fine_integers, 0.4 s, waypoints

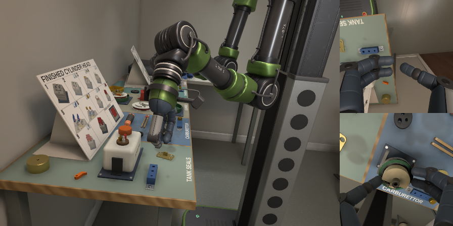R 383 72 79, 0 0 -100, 54 -84 0, 49, tips 0 -32 132, 12 34 134, -12 34 134. L 365 486 175, 0 -1 -100, 17 99 -1, 11, tips 0 15 130, 12 -13 130, -12 -13 130. Base. Camera 331 958 426, 3 -94 -34, -99 -7 9
38342,7186,7873,-30116,-8925,-15,4905,0,-3246,13239,1152,3371,13422,-1152,3366,13423,36524,48551,17521,2716,31267,-93,1079,0,1486,12956,1151,-1297,13036,-1152,-1310,13044,0,0,0

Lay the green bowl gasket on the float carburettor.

38373,7222,7198,-30117,-8923,-19,3410,0,-2897,13146,1152,3030,13362,-1152,3028,13360,36528,48494,17545,2673,31255,-23,1052,0,1517,12968,1151,-1210,12980,-1152,-1320,13037,-73,16,1
